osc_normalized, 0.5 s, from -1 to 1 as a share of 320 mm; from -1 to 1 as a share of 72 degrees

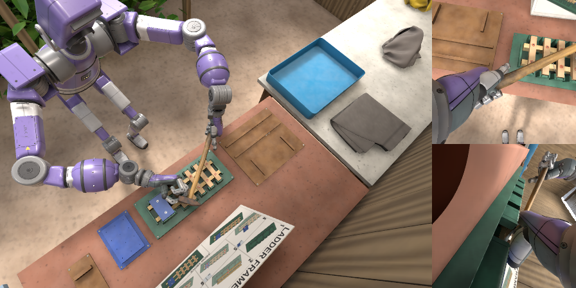R 735 -114 853, 96 -23 -15, 23 97 4, 0, tips 18 37 106, 19 53 107, 7 44 67, -10 42 60. L 605 131 849, -45 -53 -72, -72 -27 64, 0, tips 65 -96 78, 22 -38 63, 6 -41 52, -12 -40 47. Base. Camera 902 -226 1770, -23 37 -90, 75 65 8

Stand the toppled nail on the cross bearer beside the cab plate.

[-0.009, 0.002, 0.001, 0.000, 0.000, 0.000, 0.86, 0.000, -0.010, 0.002, -0.002, 0.018, 0.000, -0.003, -0.001, 0.016, 0.000, -0.002, 0.015, 0.000, 0.000, 0.000, 0.000, 0.000, 0.000, 1.00, 0.000, 0.000, 0.000, 0.000, 0.000, 0.000, 0.000, 0.000, 0.000, 0.000, 0.000, 0.000, 0.000, 0.000, 0.000]
